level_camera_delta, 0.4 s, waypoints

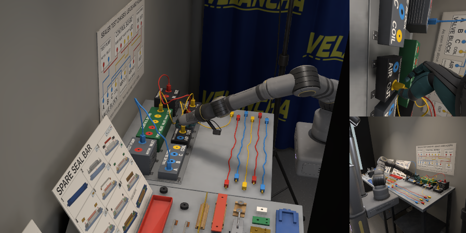R 65 903 1737, -12 69 72, -99 0 -16, 13, tips 13 22 105, 13 57 105, 5 37 61. Base. Camera 969, 2 44 90, 100 -3 0

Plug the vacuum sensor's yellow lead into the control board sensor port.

R530450499498500500499t500500500i500500500m500500501 B500500500
